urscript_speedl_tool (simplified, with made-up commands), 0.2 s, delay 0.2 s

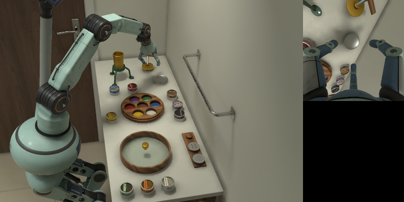R 23 1089 1776, 24 93 29, 95 -28 11, 88, tips 0 -51 147, 45 26 146, -45 26 146. Base. Camera 1247, 1 62 78, 100 -2 0

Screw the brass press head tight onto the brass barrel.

speedl(in_tool([0.000, 0.000, 0.000, 0.00, 0.00, 0.00]), a=5)
rq_move(97)
set_thumb([0.000, 0.000, 0.000])
set_index([0.000, 0.000, 0.000])
set_middle([0.000, 0.000, 0.000])
set_base([0.000, 0.160, 0.00])
